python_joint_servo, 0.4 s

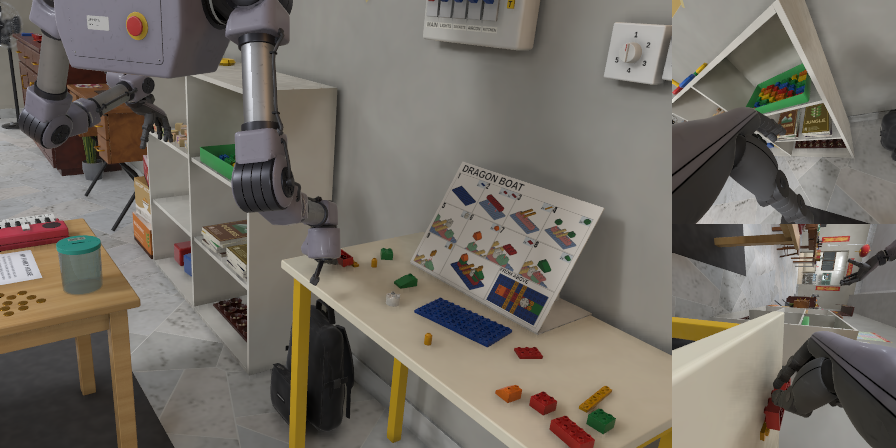R joints -28 14 96 91 -21 -151, 344 -264 22, 78 -23 -58, 33 94 7, 0, tips 15 35 124, 21 51 126, 5 44 74, -11 40 66, -27 38 60. L joints 1 25 109 21 -71 8, 487 386 219, 0 0 -100, -100 0 0, 96, tips 15 12 123, 26 -105 124, 5 -106 125, -16 -106 122, -40 -102 103. Torso joints 547. Base. Camera -988 -809 647, 87 35 -34, 39 -92 5
right.servo_j([-0.482, 0.246, 1.672, 1.595, -0.375, -2.633])
right.gripper.move(0.000)
right.move_thumb(0.015, 0.035, 0.124)
right.move_index(0.021, 0.051, 0.126)
right.move_middle(0.005, 0.044, 0.074)
right.move_ring(-0.011, 0.040, 0.066)
right.move_little(-0.027, 0.038, 0.060)
left.servo_j([0.013, 0.442, 1.904, 0.373, -1.244, 0.148])
left.gripper.move(0.096)
left.move_thumb(0.015, 0.012, 0.123)
left.move_index(0.026, -0.105, 0.124)
left.move_middle(0.005, -0.106, 0.125)
left.move_ring(-0.016, -0.106, 0.122)
left.move_little(-0.040, -0.102, 0.103)
torso.move(0.547)
base.move(0.000, 0.000, 0.000)

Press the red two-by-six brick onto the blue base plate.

right.servo_j([-0.518, 0.110, 1.812, 0.893, -0.354, -1.921])
right.gripper.move(0.017)
right.move_thumb(0.015, 0.023, 0.124)
right.move_index(0.022, 0.070, 0.126)
right.move_middle(0.005, 0.043, 0.074)
right.move_ring(-0.012, 0.040, 0.066)
left.servo_j([0.014, 0.442, 1.903, 0.373, -1.244, 0.148])
